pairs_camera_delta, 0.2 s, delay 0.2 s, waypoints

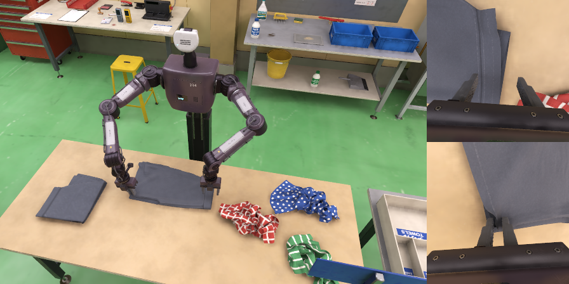R -464 291 1651, 16 71 68, 97 3 -25, 15. L -15 286 1633, -1 70 72, 99 8 -6, 70. Base. Camera 2217, 1 -70 -72

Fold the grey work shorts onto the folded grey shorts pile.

R: position x=-2 y=-2 z=-1 rotation rx=-0.1 ry=-0.1 rz=+0.0 grip=+15 | L: position x=+0 y=+0 z=+0 | base forward=+1 left=+0 turn_left=+0.0
